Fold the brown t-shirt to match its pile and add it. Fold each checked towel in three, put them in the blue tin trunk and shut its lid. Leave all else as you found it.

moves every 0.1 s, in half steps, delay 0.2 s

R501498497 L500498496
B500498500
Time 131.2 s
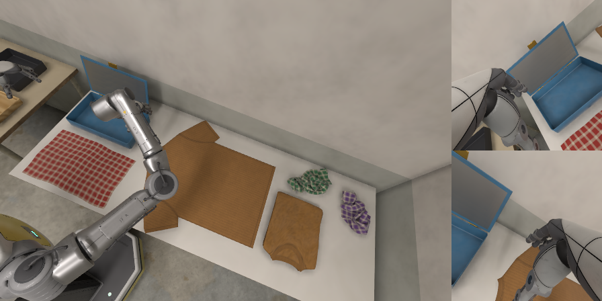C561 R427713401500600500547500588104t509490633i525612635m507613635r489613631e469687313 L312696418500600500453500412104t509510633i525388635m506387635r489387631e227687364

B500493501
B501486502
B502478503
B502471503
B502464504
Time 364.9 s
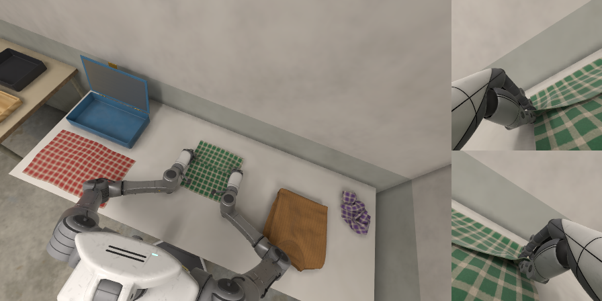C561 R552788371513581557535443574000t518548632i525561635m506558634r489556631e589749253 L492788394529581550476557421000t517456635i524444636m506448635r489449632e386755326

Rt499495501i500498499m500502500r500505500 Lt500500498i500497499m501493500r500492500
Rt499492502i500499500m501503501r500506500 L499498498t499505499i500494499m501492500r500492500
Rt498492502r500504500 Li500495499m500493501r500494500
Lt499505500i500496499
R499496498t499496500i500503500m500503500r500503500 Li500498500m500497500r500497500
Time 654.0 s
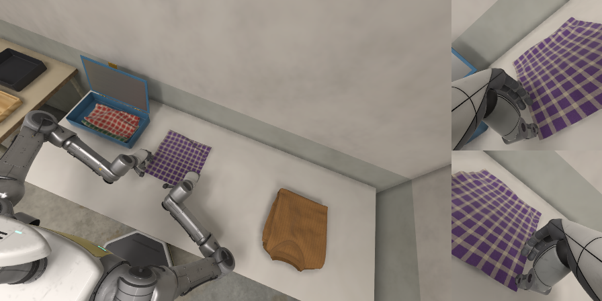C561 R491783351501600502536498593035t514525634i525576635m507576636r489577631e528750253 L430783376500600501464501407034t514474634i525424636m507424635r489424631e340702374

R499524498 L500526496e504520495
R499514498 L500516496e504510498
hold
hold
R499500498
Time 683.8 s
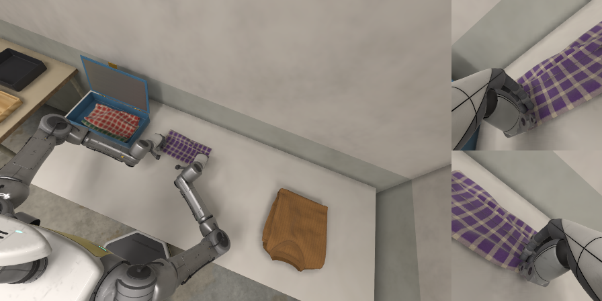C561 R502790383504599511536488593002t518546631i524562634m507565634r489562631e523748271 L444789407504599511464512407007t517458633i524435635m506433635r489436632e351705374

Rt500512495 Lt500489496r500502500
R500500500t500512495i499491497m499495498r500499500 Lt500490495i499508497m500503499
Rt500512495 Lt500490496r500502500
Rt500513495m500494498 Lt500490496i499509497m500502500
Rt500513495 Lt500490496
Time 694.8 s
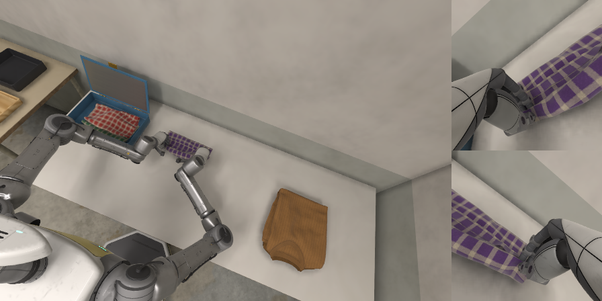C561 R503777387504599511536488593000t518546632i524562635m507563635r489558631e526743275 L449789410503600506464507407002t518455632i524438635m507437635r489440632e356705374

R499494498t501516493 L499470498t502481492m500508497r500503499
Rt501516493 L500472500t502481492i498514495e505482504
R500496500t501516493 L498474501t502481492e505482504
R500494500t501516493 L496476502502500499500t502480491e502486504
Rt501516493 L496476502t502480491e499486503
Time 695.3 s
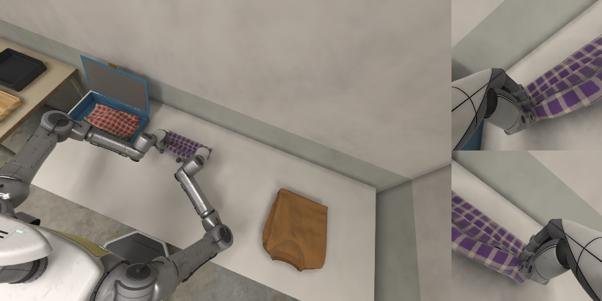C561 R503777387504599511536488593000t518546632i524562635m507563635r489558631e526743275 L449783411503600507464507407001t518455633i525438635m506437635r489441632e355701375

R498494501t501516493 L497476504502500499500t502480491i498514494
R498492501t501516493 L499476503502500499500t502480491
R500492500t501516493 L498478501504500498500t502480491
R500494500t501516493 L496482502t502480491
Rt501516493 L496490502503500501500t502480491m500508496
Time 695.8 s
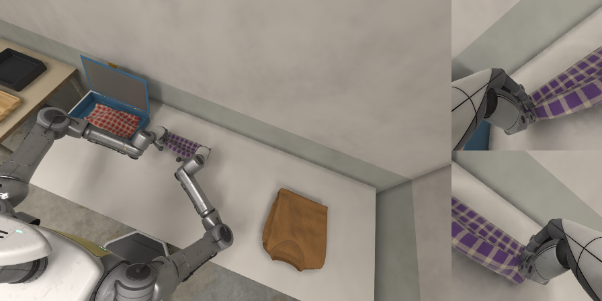C561 R504776387504599511536488593000t518546632i524562635m507563635r489558631e526742276 L449777412504600508464509407001t518455633i525438635m506437636r489441632e354697376

R499496498t501516493 Lt502480491
Rt501516493 L499498498t502480491
Rt501516493 Lt502480491
Rt501516493 Lt502480491
Rt501516493 Lt502480491
Rt501516493 Lt502480491
R499490503t501516493 L499490503t502480491
R503476510t501516493 L501476506502500499500t502480491
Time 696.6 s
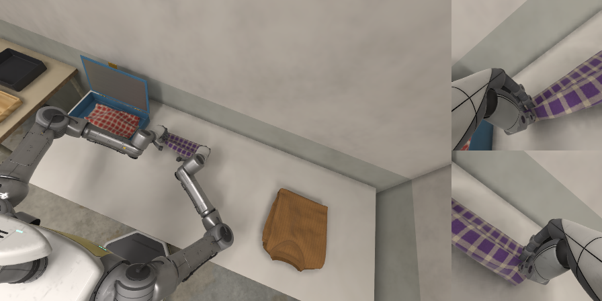C561 R504775387504599511536488593000t518546632i524562635m507563635r489558631e526742276 L448775412503599510464510407001t518455633i526438635m507437635r489441632e353696376

R505466513t501516493 L503468510t502480491
R506464515t501516493 L503466510502500499500t502480491
R505464513t501516493 L503466510502500499500t502480491
R504466512t501516493 L502466508t502480491e504478503
R503466510t501516493 L502468508t502480491e504474503
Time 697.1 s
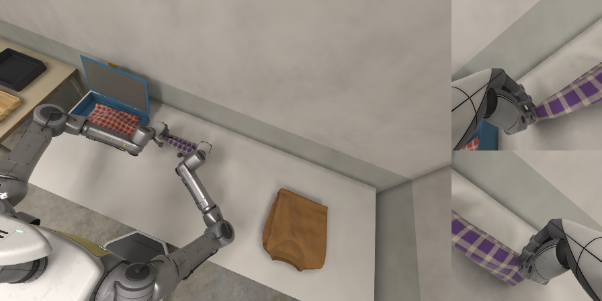C561 R505769391504599511536488593000t518546632i524562635m507563635r489558631e526739279 L449769415504599511464512407001t518455633i526438635m507437635r489441632e353693376

R503466510t501516493 L503468505t502480491
R505466509t501516493 L503468505t502480491
R503466510t501516493 L501468506t502480491
R502468508t501516493 L501470506t502480491
R501466506t501516493 L500470504t502480491
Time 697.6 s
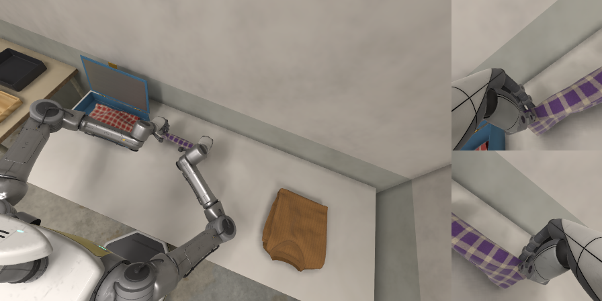C561 R506761394504599511536488593000t518546632i524562635m507563635r489558631e527735284 L450762417504599511464512407001t518455633i526438635m507437635r489441632e353687377

R503466505t501516493 L502470504t502480491
R502468504t501516493e505480513 L501470502t502480491
R501476502t501516493e503484510 L500478500t502480491
Rt501516493e501492506 Lt502480491
R499496498t501516493 Lt502480491
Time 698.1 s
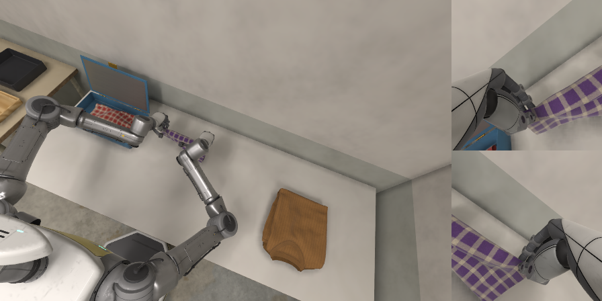C561 R507752396504599511536488593000t518546632i524562635m507563635r489558631e528731287 L450754419504599511464512407001t518455633i526438635m507437635r489441632e353682377

Rt501516493 Lt502480491
Rt501516493 Lt502480491
Rt501516493 Lt502480491
Rt501516493 Lt502480491
Rt501516493 Lt502480491
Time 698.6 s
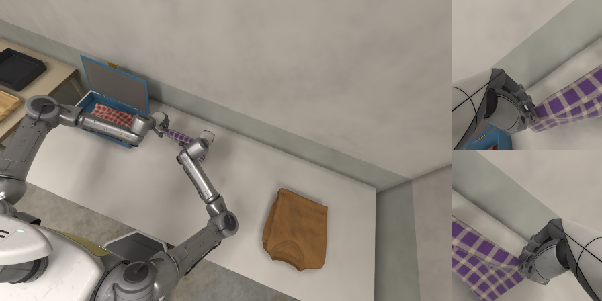C561 R507752396504599511536488593000t518546632i524562635m507563635r489558631e529729287 L451753419504599511464512407001t518455633i526438635m507437635r489441632e353682377

Rt501516493 Lt502480491
Rt501516493 Lt502480491
R498496496t501516493 Lt502480491
Rt501516493 Lt502480491
Rt501516493 Lt502480491
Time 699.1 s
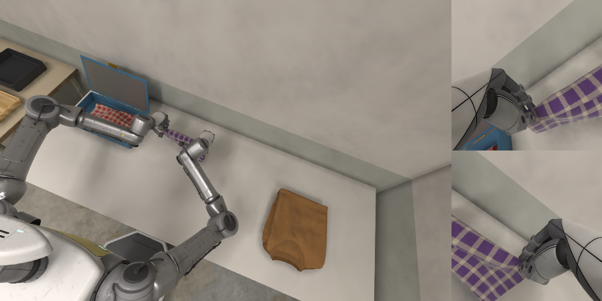C561 R507752396504599511536488593000t518546632i524562635m507563635r489558631e529730287 L451753419504599511464512407001t518455633i526438635m507437635r489441632e353682377

R499498498t501516493 Lt502480491
Rt501516493 Lt502480491
Rt501516493 Lt502480491
Rt501516493 Lt502480491
Rt501516493 Lt502480491
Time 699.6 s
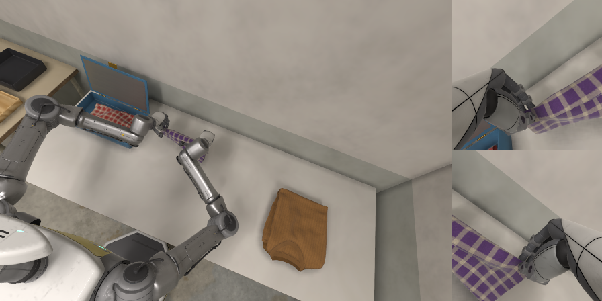C561 R507752396504599511536488593000t518546632i524562635m507563635r489558631e529729287 L450753419504599511464512407001t518455633i526438635m507437635r489441632e353682377

Rt501516493 Lt502480491
Rt501516493 Lt502480491
Rt501516493 Lt502480491
Rt501516493 Lt502480491
Rt501516493 Lt502480491
Rt501516493 Lt502480491
Rt501516493 Lt502480491
Rt501516493 Lt502480491
R496490497502500499500t501516493 L496490497t502480491
R493468495505500497500t501516493 L492472493502500499500t502480491
R488450490507500496500t501516493 L485456488t502480491e485470501
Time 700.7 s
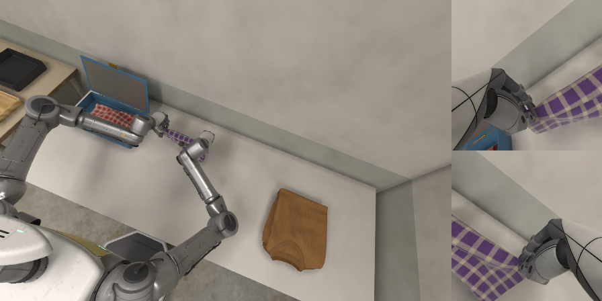C561 R507752396504599511536488593000t518546632i524562635m507563635r489558631e529729287 L450753419504599511464512407001t518455633i526438635m507437635r489441632e353682377

R482446491507500496500t501516493 L479452486502500499500t502480491e479468499
R476452492506500499500t501516493 L476458488t502480491e477472499
R472460494506500499500t501516493 L472466490t502480491
R470464495507500496500t501516493 L469470491502500499500t502480491
R466470495509500495500t501516493 L463476490t502480491
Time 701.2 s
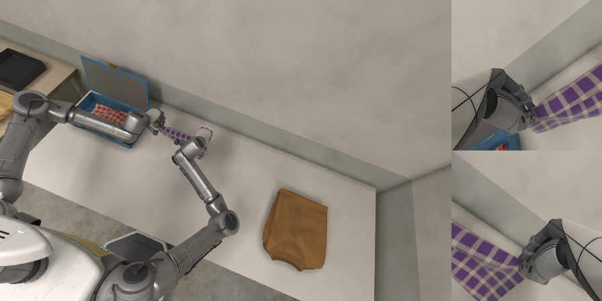C561 R503740394506598517536482592000t518546632i524562635m507563635r489558631e530728288 L446743416505599512465513407001t518455633i526438635m507437635r489441632e348675377

R457472495510500497500t501516493 L455476492502500499500t502480491
R449476497507500496500t501516493 L447478494502500499500t502480491
R441478499509500495500t501516493 L441482495502500499500t502480491e447484489
R436480502509500495500t501516493 L436484499502500499500t502480491
R434484503510500497500t501516493e468502530 L435486500502500499500t502480491
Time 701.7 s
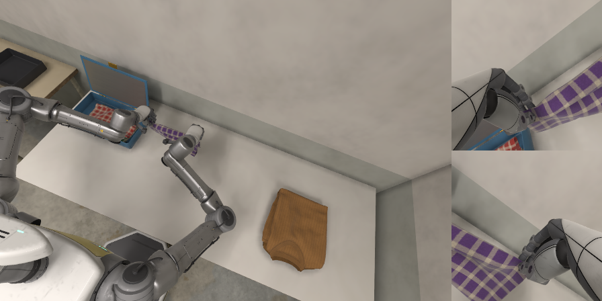C561 R492733394510596525535473590000t518546632i524562635m507563635r489558631e526728292 L435737415506599514465516408001t518455633i526438635m507437635r489441632e337671375

R437488504508500498500t501516493e469500527 L435492500503500501500t502480491
R440490506508500498500t501516493 L440494502t502480491
R443494507507500496500t501516493 L443496503t502480491
R446496505507500496500t501516493 L445496503t502480491
R446496505508498498500t501516493 L444496504t502480491
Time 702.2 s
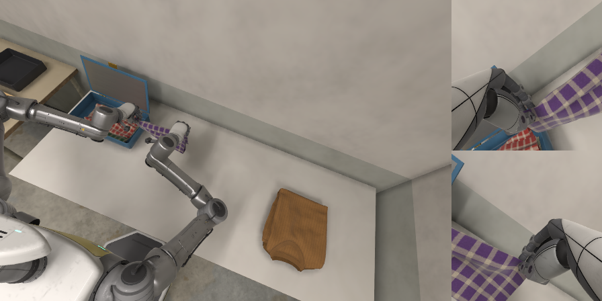C561 R476729396513594533534465587000t518546632i524562635m507563635r489558631e518729299 L418735415506598516465518408001t518455633i526438635m507437635r489441632e321668371

R446496508506500499500t501516493 L445496503t502480491
R446498508505500497500t501516493 L445496506t502480491
R446496510507500496500t501516493e466496526 L446498508t502480491e461490477
R448498509506500499500t501516493 L446498508t502480491e463488476
R449496511506500499500t501516493 L446496508t502480491
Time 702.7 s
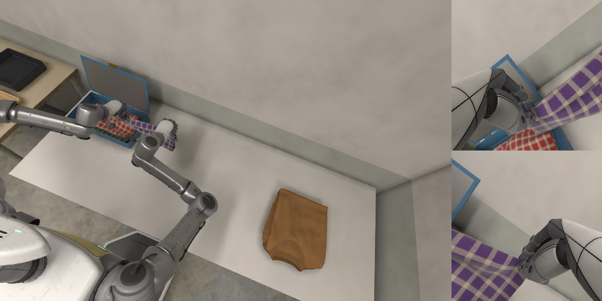C561 R461729399515591538533459585000t518546632i524562635m507563635r489558631e508731306 L403735418506598516465517408001t518455633i526438635m507437635r489441632e308667365

R447498511506500499500t501516493 L446496510t502480491
R455498510505500497500t501516493 L454498508t502480491
R475498504t501516493 L475498504t502480491
Rt501516493 Lt502480491
Rt501516493 L505496497500500500500t502480491
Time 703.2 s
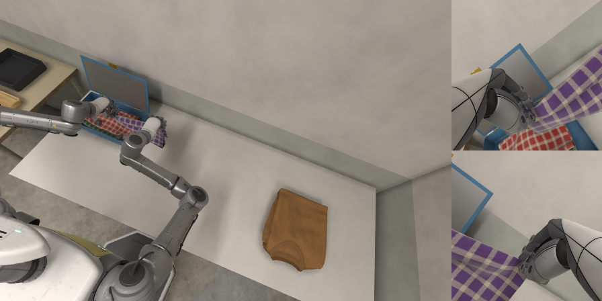C561 R448729403517589542532454583000t518546632i524562635m507563635r489558631e498730312 L389735420506598516465517408001t518455633i526438635m507437635r489441632e297665358

Rt501516493 Lt502480491
Rt501516493 Lt502480491
Rt501516493 L498498496t502480491
Rt501516493 Lt502480491 B500501500
Rt501516493 Lt502480491 B502508500
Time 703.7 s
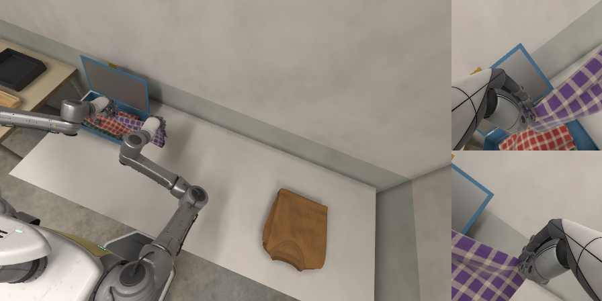C561 R448729403517589542532454583000t518546632i524562635m507563635r489558631e497730312 L390734420506598516465517408001t518455633i526438635m507437635r489441632e297664357

Rt501516493 Lt502480491 B504519500
Rt501516493 Lt502480491 B507531501
Rt501516493 Lt502480491 B509541501
Rt501516493 Lt502480491 B511550501
Rt501516493 Lt502480491 B512556501
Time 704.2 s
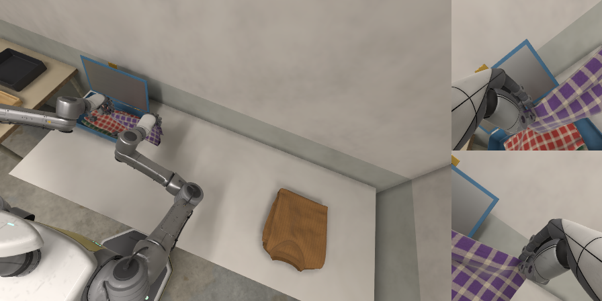C561 R440729408516589543532454583000t518546632i524562635m507563635r489558631e491730316 L382734425506598516465517408001t518455633i526438635m507437635r489441632e290665361

Rt501516493 Lt502480491 B513559502
Rt501516493 Lt502480491 B513560502
Rt501516493 Lt502480491 B512558501
Rt501516493 Lt502480491 B511554501
Rt501516493 Lt502480491 B510546501
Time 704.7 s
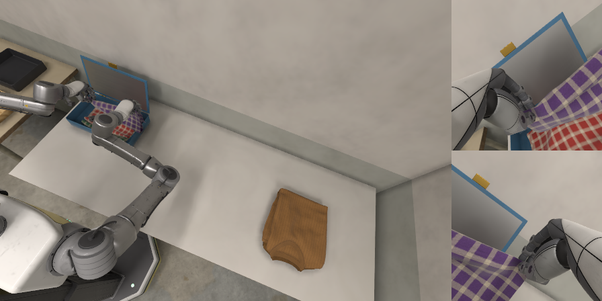C561 R413729426517589543532454583000t518546632i524562635m507563635r489558631e466730334 L354735443506599516465517408001t518455633i526438635m507437635r489441632e265664377

Rt501516493 Lt502480491 B508538501
Rt501516493 Lt502480491 B506527501
Rt501516493 Lt502480491 B503515501
Rt501516493 Lt502480491
Rt501516493 Lt502480491
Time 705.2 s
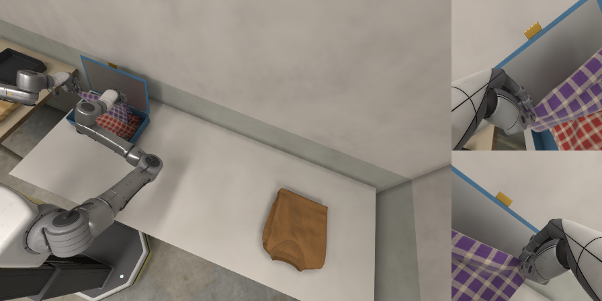C561 R394729438517589542531454583000t518546632i524562635m507563635r489558631e446730346 L336735455507599516466517408001t518455633i526438635m507437635r489441632e245664390

Rt501516493 Lt502480491
Rt501516493 Lt502480491
Rt501516493 Lt502480491
Rt501516493 Lt502480491
Rt501516493 Lt502480491
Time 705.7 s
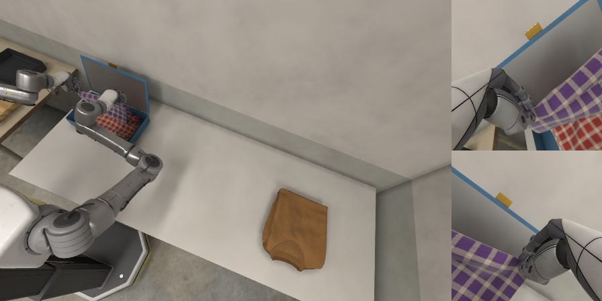C561 R395729437516589543531454583000t518546632i524562635m507563635r489558631e445730347 L336734454506598516466517408001t518455633i526438635m507437635r489441632e244664390

Rt501516493 Lt502480491
Rt501516493 Lt502480491
Rt501516493 Lt502480491
Rt501516493 Lt502480491
Rt501516493 Lt502480491
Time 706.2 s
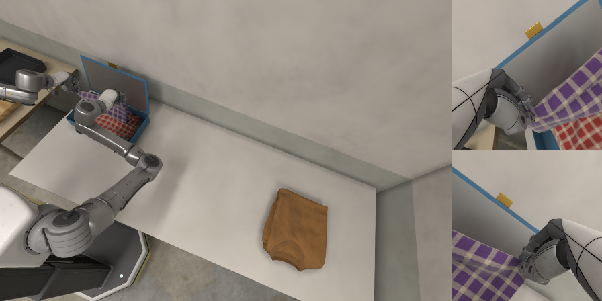C561 R394729437516589543531454583000t518546632i524562635m507563635r489558631e445730347 L336734454506598516466517408001t518455633i526438635m507437635r489441632e244664390

Rt501516493 Lt502480491
Rt501516493 Lt502480491
Rt501516493 Lt502480491
Rt501516493 Lt502480491
Rt501516493 Lt502480491
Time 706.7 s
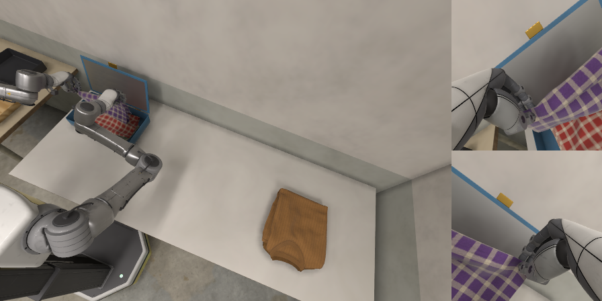C561 R394729437516589543531454583000t518546632i524562635m507563635r489558631e445730347 L336734454506598516466517408001t518455633i526438635m507437635r489441632e244664390

Rt501516493 Lt502480491
Rt501516493 Lt502480491
Rt501516493 Lt502480491
Rt501516493 Lt502480491
Rt501516493 Lt502480491
Rt501516493 Lt502480491
Rt501516493 Lt502480491
Rt501516493 Lt502480491
R505500504502500499500t501516493 L504500503t502480491
R513506520504498498500t501516493 L511506512500498500500t502480491
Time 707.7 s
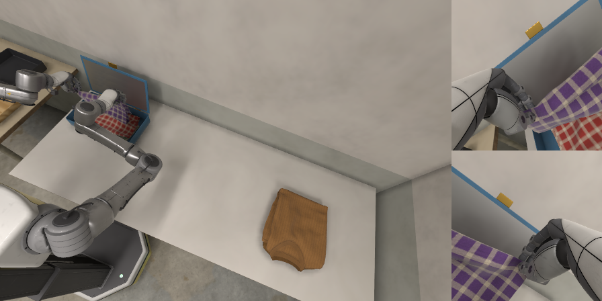C561 R394729437516589543531454583000t518546632i524562635m507563635r489558631e445730347 L336734454506598516466517408001t518455633i526438635m507437635r489441632e244664390

R519512533506496499500t501516493 L515514519500496500500t502480491
R520514535508494498500t501516493 L515518521500494500500t502480491
R517516532508494498500t501516493 L513518520t502480491
R515516528508494498500t501516493 L512518519503496501500t502480491
R514518527508494498500t501516493 L511518517503494501500t502480491
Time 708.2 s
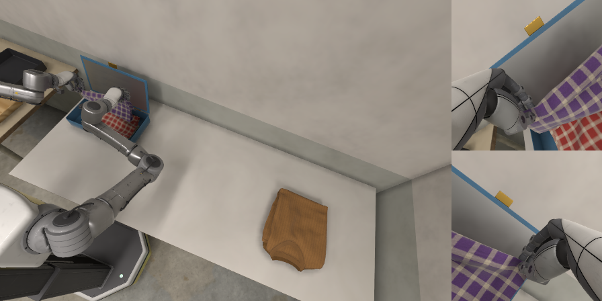C561 R398732445517587547528450582000t518546632i524562635m507563635r489558631e447730347 L338738459506599516469517407001t518455633i526438635m507437635r489441632e247667393

R513520525508494498500t501516493e511498494 L511520512500494500500t502480491
R514522522506494499500t501516493 L511524512500494500500t502480491
R513522520506492499500t501516493 L510526511500494500500t502480491
R510526520506492499500t501516493 L508526512502492499500t502480491
R509528518506492499500t501516493 L507528510503492501500t502480491
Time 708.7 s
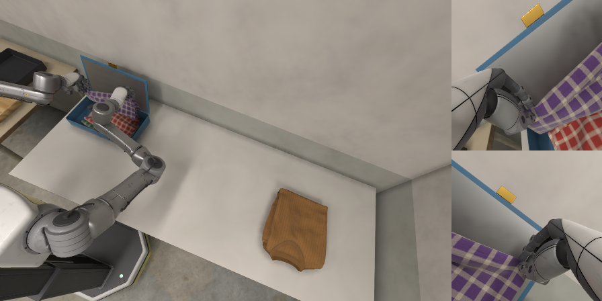C561 R401737453515584553523445581000t518546632i524562635m507563635r489558631e449730345 L341744464505599516473517405001t518455633i526438635m507437635r489441632e252671397

R508530516506492499500t501516493 L506530508501494502500t502480491
R506528511504494500500t501516493 L506528503500496500500t502480491e519520510
R505526504t501516493 L503528501500496500500t502480491e514518509
R502526499503498501500t501516493 L501526497t502480491e513516507
R500526496t501516493 L501522497t502480491
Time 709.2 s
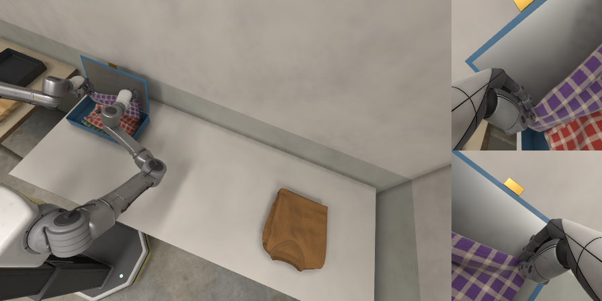C561 R403745458513581557517442579000t518546632i524562635m507563635r489558631e450733343 L342753467504599517479517404001t518455633i526438635m507437635r489441632e257677400

R499524494t501516493 L501518497502500499500t502480491
R498520492t501516493 L502518495t502480491
R497518490498502501500t501516493 L499516494t502480491
R497516486t501516493e497504499 L498512492502502499500t502480491
R496512479496502502500t501516493 L497510490t502480491
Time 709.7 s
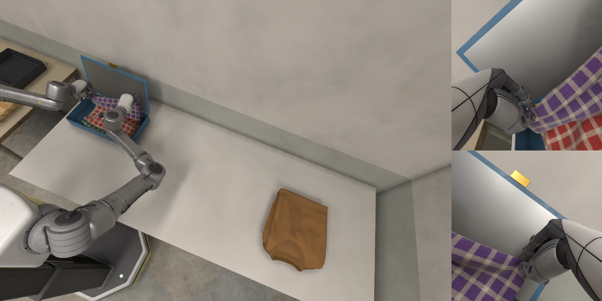C561 R402752457512581558517441579000t518546632i524562635m507563635r489558631e449737341 L342759466504598517479517404001t518455633i526438635m507437635r489441632e258681400

R493508474494504501500t501516493 L495510487502504499500t502480491
R491508469494504501500t501516493 L494508485503504501500t502480491
R491506473494504501500t501516493 L494504489503504501500t502480491
R496502484t501516493 L498502492t502480491
Rt501516493 Lt502480491
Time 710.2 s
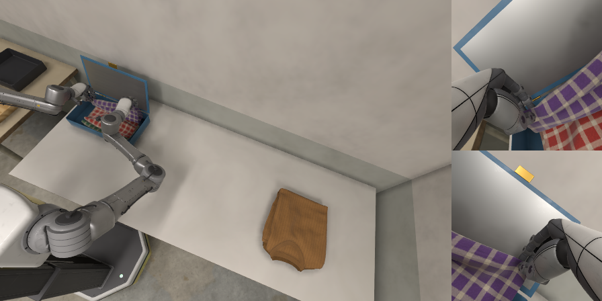C561 R400756451513583554520445581000t518546632i524562635m507563635r489558631e449739339 L341762464504598519477519405001t518455633i526438635m507437635r489441632e256684399

Rt501516493 L501498497t502480491
Rt501516493 Lt502480491
Rt501516493 Lt502480491
Rt501516493 Lt502480491
Rt501516493 L503496496t502480491
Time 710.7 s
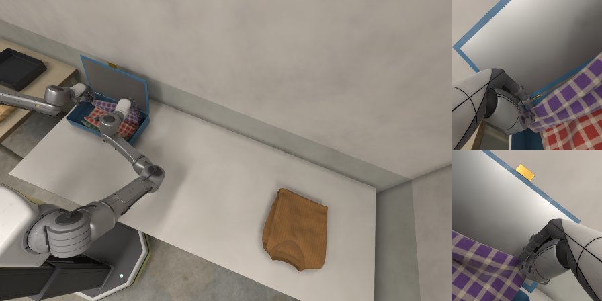C561 R400756450513584552520446582000t518546632i524562635m507563635r489558631e448740338 L341762464505598519476519405001t518455633i526438635m507437635r489441632e255684399

R503498496t501516493 Lt502480491
Rt501516493 Lt502480491
Rt501516493 Lt502480491
Rt501516493 Lt502480491
Rt501516493 Lt502480491
R498502488498502501500t501516493 L499502494500502500500t502480491
R493510479496502502500t501516493 L496508488t502480491
R491514473494502501500t501516493 L494512485502504499500t502480491
